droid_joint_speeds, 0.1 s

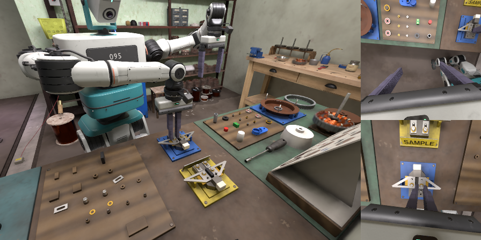R joints 96 0 -96 82 -83 84 -80, 421 72 43, 0 0 -100, -31 -95 0, 16. L joints 146 82 -113 116 -69 115 -143, 315 401 219, 0 0 -100, 0 -100 0, 128. Torso joints 333. Base. Camera 832 -282 444, -62 59 -52, 68 74 2

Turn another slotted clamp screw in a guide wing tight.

[-0.06, 0.06, 0.07, 0.06, -0.07, 0.06, -2.07, 0.88, 0.00, 0.00, 0.00, 0.00, 0.00, 0.00, 0.00, 0.00, 0.000, 0.000, 0.000, 0.00]
